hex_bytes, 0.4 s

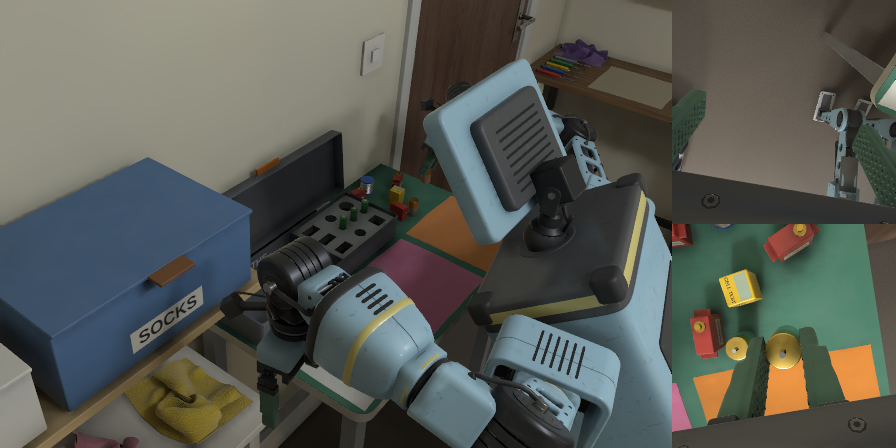R 276 854 1438, -24 95 18, 60 0 80, 24. L -20 734 624, 0 100 0, 44 0 90, 110. Base. Camera 966, 3 59 81, 100 -6 0

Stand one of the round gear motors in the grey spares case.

92658F736800800800D4E800800800800800800000800800800
